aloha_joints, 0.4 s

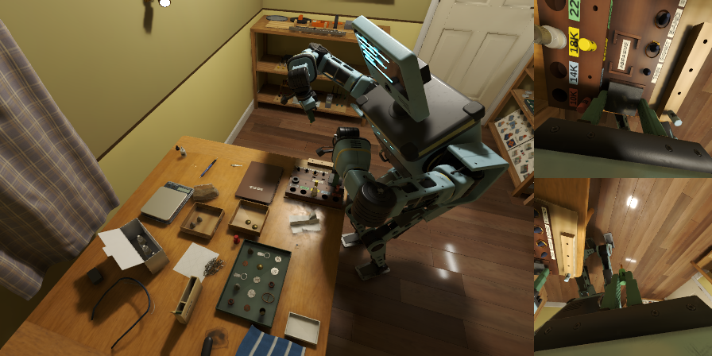R joints 152 58 -98 120 128 -106 65, 366 -267 163, -36 -1 -93, 1 -100 1, 11. L joints 131 13 -91 123 94 -88 77, 346 -1 45, 1 0 -100, -54 -84 0, 54. Torso joints 259. Base. Camera 806 665 843, -17 -67 -72, -97 25 0
[2.289, 0.228, -1.589, 2.139, 1.640, -1.528, 1.341, 0.49, 2.644, 1.016, -1.707, 2.090, 2.228, -1.845, 1.131, 0.10, 0.259, 0.000, 0.000, 0.000]

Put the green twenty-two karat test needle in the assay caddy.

[2.279, 0.225, -1.600, 2.157, 1.624, -1.521, 1.371, 0.44, 2.644, 1.016, -1.707, 2.090, 2.228, -1.845, 1.131, 0.07, 0.259, 0.000, 0.000, 0.000]
